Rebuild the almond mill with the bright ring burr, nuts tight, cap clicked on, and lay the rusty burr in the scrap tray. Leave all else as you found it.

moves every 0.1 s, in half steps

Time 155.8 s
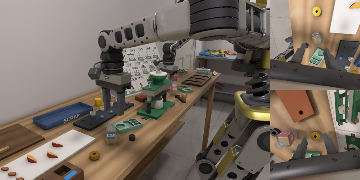C518 R547583535500600499443501582045e600497574 L481562395500600501425500566051e533492347

L439544407498446500500
L442544411498448500500
L458552432500460502500
L472560458500476502500
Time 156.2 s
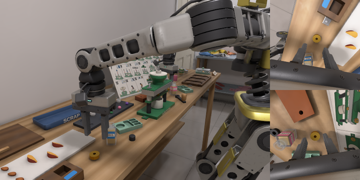C518 R547583534500600499443501582045e600497574 L469574375500600500406500533046e532497347

L486556481498488500500
L496546496
L500526500500500502500
hold
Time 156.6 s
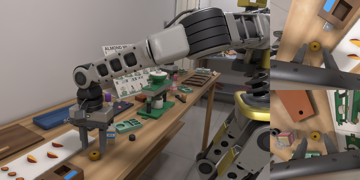C518 R547583535500600499443501582045e600497574 L468582374500600500405500530046e530501349

L500500502
L500500502
hold
hold
R500514500502500500500 L500512500
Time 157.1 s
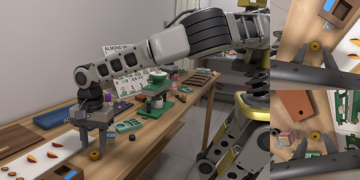C518 R547583535500600499443501582045e600497574 L468582374500600500405500530046e530501349

R502526500 L500526502
R502532500 L500532502e491508511
R500530500 L500528500e491504511
R500518500 L500516498e495502507
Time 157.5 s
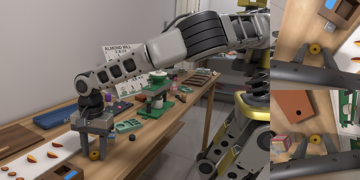C518 R547589535500600500443500582045e598499573 L468588374500600500405500530046e529502351

R500506500 L500506500e496506502
L500500500
hold
R500498500500500500474 L500498500500500500473
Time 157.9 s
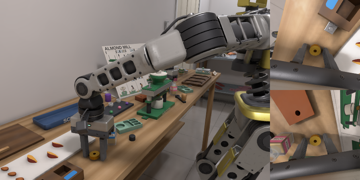C518 R547590535500600500443500582045e597500573 L468589374500600500405500530046e529503351

hold
L500500500
hold
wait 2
R500480500 L500480500
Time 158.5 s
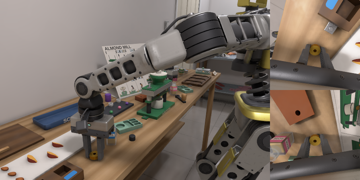C518 R548589535500600500443500582028e598500573 L468589374500600500405500530029e529503351

R500456500 L500456500
R500432498500496500500 L500432502
R497420492500488500500e512466501 L503418506
R493428470500460500500 L514416525
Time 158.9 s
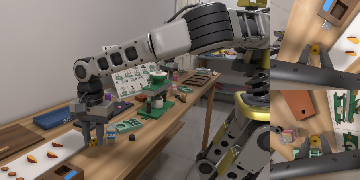C518 R547576534500600500440500580028e601495574 L468576375500600500405500530029e531498348

R487446449500432500500 L530424547
R484460435500412500500 L547444572
R481464429500402500500 L557462591
R483466427500398500500e439474469 L563472601
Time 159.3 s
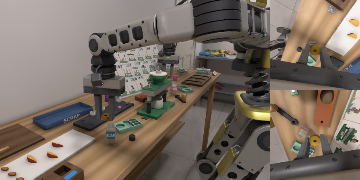C518 R545567523500600500409500540028e592490571 L476564386499600500405500530029e533493346

R483466427500398500500 L566472602e486476521
R483466427500398500500 L565472600
R483466427500398500500 L563472601
R481466425500398500500 L563472601
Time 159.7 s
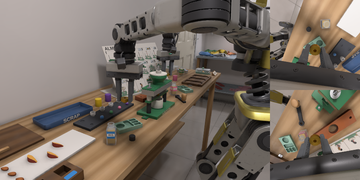C518 R541559505500600500410500457028e580485563 L491557411499600500405500530029e529488352

R481466425498396500500 L563472601
R481466427500396498500e450480454 L563472601
R483466429500400500500 L563472601
R484468433500408500500 L561472597e475466575
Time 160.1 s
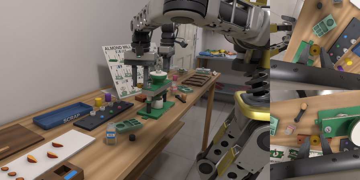C518 R537552489500600500464500407028e568482552 L504551433500600500405500530029e523483364

R487474443498422500500 L556476589e479472574
R491492463498448500500 L540492563e485488556
R494508482500472500500 L521508532
R497510494 L507510511
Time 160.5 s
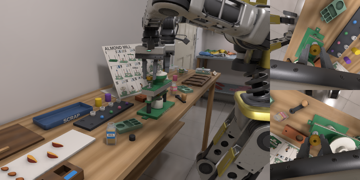C518 R535549481500600500505500400028e563482546 L513549447500600500405500530029e519480376

R500504498
hold
hold
R500508502 L498508500
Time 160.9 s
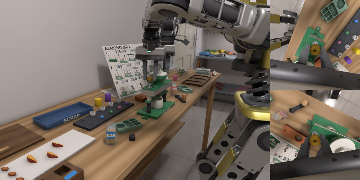C518 R535550480500600500506500400028e563482546 L513550447500600500405500530029e519480377

R502516502 L498516500
R502520502 L500520500
R500518500 L500518500
hold
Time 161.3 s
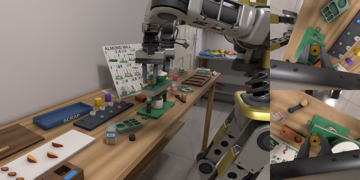C518 R535554481500600500506500400028e562484546 L513554447500600500405500530029e518482377

hold
R500500500
hold
L500502500
R500508500 L500510500500504500500
R500516500 L500516500500508500500
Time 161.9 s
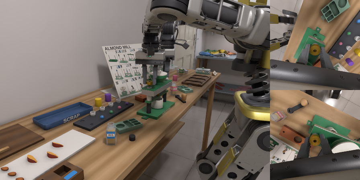C518 R535555481500600500505500400028e562485546 L513555447500600500405500531029e518482377

L500512500500506500500
R500504500500506500500
R500500500500546500500
R500500500500592500500e502488498
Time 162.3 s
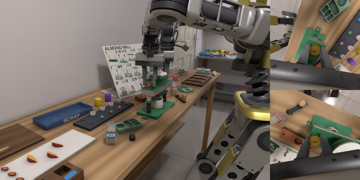C518 R535556481500600500492500400028e562485546 L513556447500600500406500533029e518483377

R500500500500614500500
R500500500500616500500
R500500500500616500500
R500500500500616500500e502484498 L500502500500508500500
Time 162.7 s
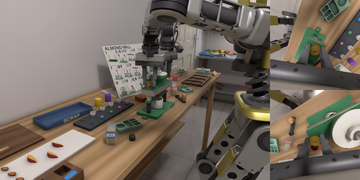C518 R535556481500600500420500440028e562483545 L513556447500600500406500533029e518483377

R500500502500618500500 L500502500500548500500
R500500502500618500500 L500502500500592500500
R500500502500618500500 L500502500500612500500
R500500502500616500500e501484494 L500502500500616500500e498506500
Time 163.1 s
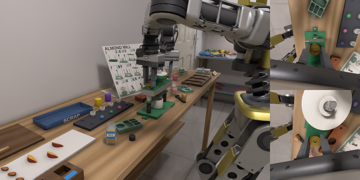C518 R535556481500600500402500522028e562481544 L513556447500600500437500578029e518485377

R502500502500616500500 L500502500500618500500
R502500502500618500500 L500502500500618500500
R502500502500618498500e501482490 L500502500500616498500
R502500502500616498500 L500502500500616498500
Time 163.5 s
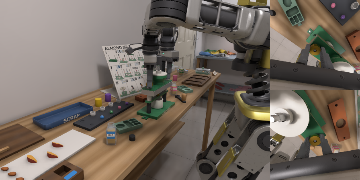C518 R535556481499600500453500589028e562477543 L513556447500600500519500598029e517486377

R502500500500616498500 L500502500500616500500e500502500
R502500500500618500500 L500502500500616500500
R502500500500618500500 L500502500500616500500
R502500500500616498500e503478490 L500502500500616500500
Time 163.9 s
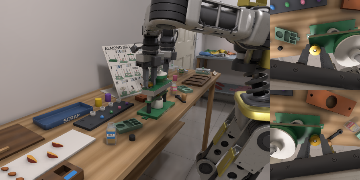C518 R535556481499600500527500596028e563473541 L513556447500600500581500559029e517488377

R502500500498616498500 L500502500500616498500
R502500500500610500500 L500502500500616498500
R502500500500570500500 L500502500500616498500e500502496
R502502500500518500510 L500502500500616498500
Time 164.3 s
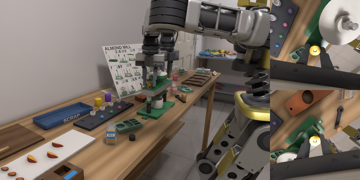C518 R535556481500600500589500545028e563469539 L513556447500600500595500467029e517489376

R502500500500460500509 L500502500500616498500
R500500500500414500500 L500502500500616498500
R498500500500394500500 L500502500500618498500
R498500500500392500500 L500502500500618498500e500502498
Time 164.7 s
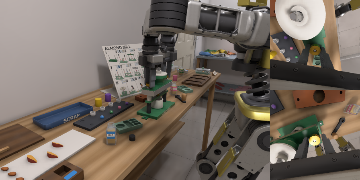C518 R535557481500600500557500582037e563473541 L513556447500600500537500407029e517491376

R500500500500392500500 L500502500500616498500
R500500500500392500500e499512506 L500502500500616500500
R500500500500392500500 L500502500500616500500
R500500500500392500500 L500502500500616500500
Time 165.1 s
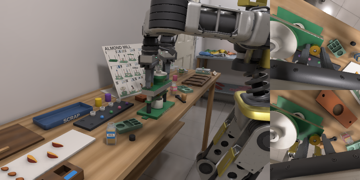C518 R535556481500600500490500600037e562476542 L513556447500600500463500407029e517492376

R500502500500392500500 L500502500500616500500
R498500500500400502500 L500502500500610500500e500502500
R498500500500436500500 L500502500500570500500
R500500500500476500500
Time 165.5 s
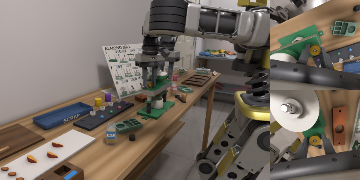C518 R535556481500600500424500565037e562479544 L513556447500600500407500464029e517492376

R500500500500496500500
hold
R500500500500494500500
R500500500500456500500
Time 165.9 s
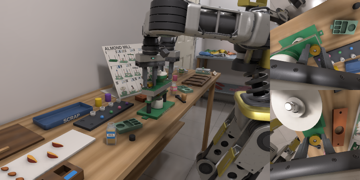C518 R535556481500600500422500563037e562479544 L513556447500600500406500465029e517492376

R500500500500416500500e500506502 L500502500500492500510
R500500500500396500500 L500502500500452500508
R500500500500392500500 L500502500500408500500
R500500500500392500500 L500500500500388500500e500492502
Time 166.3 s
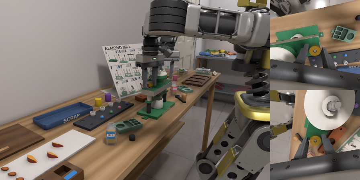C518 R535556481500600500400500497037e562482545 L513556447500600500423500436037e517493376

R500500500500392500500 L500500500500384500500
R500500500500392500500 L500500500500384500500
R500502500500392500500e500506502 L500500500500384500500
R500502500500392500500 L500500500500384500500
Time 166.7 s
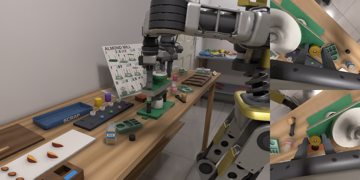C518 R535557481500600500432500426037e562484546 L513556447500600500498500400037e517492376

R500500500500392500500 L500500500500384500500e500492504
R500500500500392500500 L500500500500384500500
R498500500500398502500 L500500500500384500500
R500500500500436502500 L500500500498384500500e500492504
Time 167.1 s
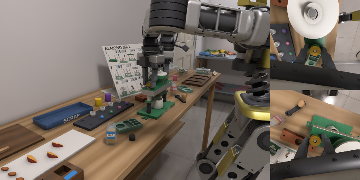C518 R535557481500600500495500400037e562486546 L513556447500600500567500425037e517490376

R500500500500484500482 L500500500498384500500
R500500500500540500500 L500500500500384502500
R500500500502586500500e500486496 L500500500500382502500
R500500500500606500500 L500500500500382500500
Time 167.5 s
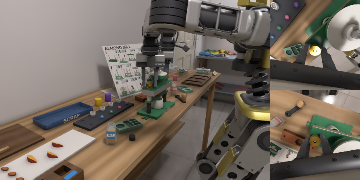C518 R535557481499600500483500401029e562485546 L513556447500600500599500513037e517489376

R500500500500608500500 L500500500500384500500e502486500
R500500500500608498500 L500500500500384500500
R500500502500610500500e502486498 L500500500500384500500
R500500502500610500500 L500500500498384500500
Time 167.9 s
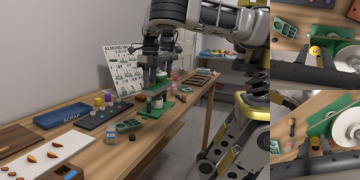C518 R535557480500600500417500444029e562483545 L513556447500600500555500583037e517487376

R500500502500608500500 L500500500498384500500
R500500502500608500500 L500500502500384502500
R500500502500610500500e502484496 L500500500500384502500
R500500502500610500500 L500500500500384500500
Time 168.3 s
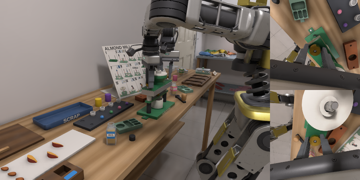C518 R535557480500600500402500521029e562481544 L513556447500600500473500596037e517486377

R502500502500610500500 L500500500500384500500e502486504
R502500502500608500500 L500500500498384500500
R502500502500608500500e504480496 L502498500498392500500
R502500502500610500500 L502500500500432500500
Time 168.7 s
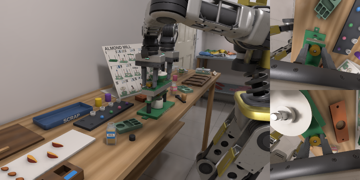C518 R535557481499600500447500585029e562478543 L513556447500600500410500544037e518484378

R502500502500610500500 L500500500500482500483
R502500502500608500500 L500500500500542500500
R502500500498608500500e503482492 L500500502500590500500
R502500500498608500500 L500500502500614500500
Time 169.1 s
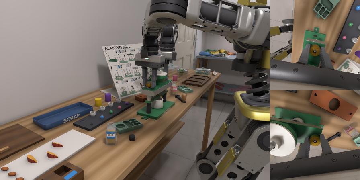C518 R535557481499600500525500597029e563474541 L513556447500600500422500563028e518484377

R502500500498608500500 L502500502500618500500
R502500500498610498500 L502500502500616498500e500502496
R502500500498610498500 L502500500500616498500
R502500500498610500500e503476486 L502500500500616498500
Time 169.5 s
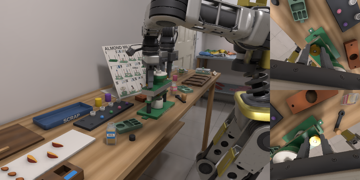C518 R535557481500600500587500549029e563471540 L513557447500600500497500600028e517486377

R502500498500602500500 L502500500500616498500
R502500498500564500500 L502500500500616498500
R502500498500516500510 L502500500502616500500
R502500498500456500508 L502500500502616500500
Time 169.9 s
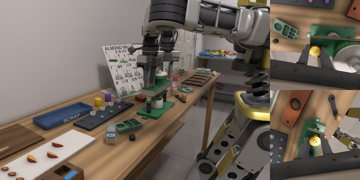C518 R535557481500600500600500504031e563467537 L513557447500600500574500568028e517488377

R502500498500408500500 L502500498500618498500e500502498
R500498502500386500500 L502500498500618498500
R498498500500384500500 L502500498500616498500
R498500500500384502500 L500500498500616498500
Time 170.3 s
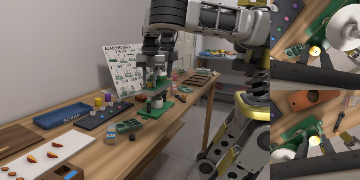C518 R535557481500600500570500571037e563472540 L513557447500600500599500488028e517489376

R500500500500384502500 L500500498500616498500
R502500500500384500500e499514508 L500500498500616500500e502500500
R500500500500384500500 L500500498500616500500
R498500500500384500500 L500500498498616500500
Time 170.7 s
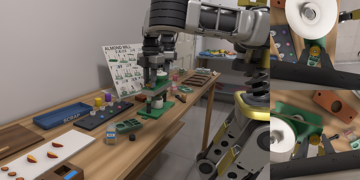C518 R535557481500600500492500600037e562476542 L513557447500600500556500417028e517490376

R500500500500384500500 L500500498500616500500
R500500500500384500500 L500500500500616500500
R500502500500384500500e498510502 L498500500500616500500e500500502
R500500498500384502500 L498500500500616500500
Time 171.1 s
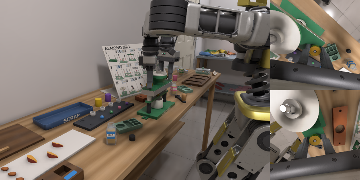C518 R535557481500600500419500559037e562479544 L513557447500600500474500403028e517492376

R500500500500382502500 L498500500500616500500
R500500500500382500500 L500500500500618500500
R500500500500392500500 L500500500500610500500
R500500500500432500500 L500500500500568500500
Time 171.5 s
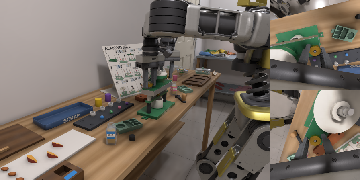C518 R535557481500600500401500488037e562483545 L513557447500600500415500447028e517493375

L500500502500526500500
hold
R500500500500500500500
hold
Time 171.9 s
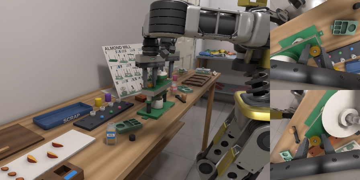C518 R535557481500600500405500468037e562483545 L513557447500600500406500466028e517493376

R500500500500492500500
R500500500500452500500e500498498
R500500500500410500500 L500500502500492500510e500492502
R500500500500390500500 L500500502500452500509e500490502
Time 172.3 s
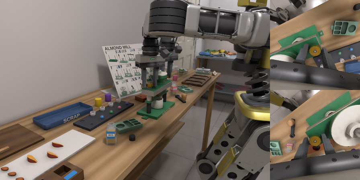C518 R535557481500600500428500430037e562483545 L513557447500600500408500460038e517493376

R500500502500384500500 L500500500500408500500
R500502500502384500500 L500500498500388500500
R500500500502384502500 L500500498500384500500
R500500500500384500500e500506502 L500500500500384500500e500492502
